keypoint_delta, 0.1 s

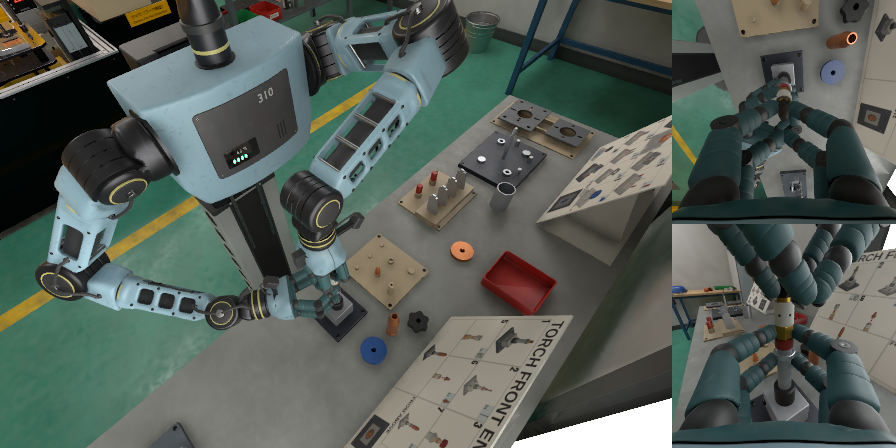R -46 644 325, 98 0 21, 21 0 -98, 10, tips 19 -13 130, 19 13 131, -19 14 131, -19 -13 131. L -56 579 314, 0 100 0, 60 0 -80, 6, tips 18 10 130, 19 -12 130, -19 -5 130, -19 5 129. Base. Camera 782, -5 79 61, 100 6 0

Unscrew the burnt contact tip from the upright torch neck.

R499500500502500490498500509t500527484i500460470m500460471r500540470 L510499495504499516495499483t500473483i500539471m500535469r500465470 B500500500
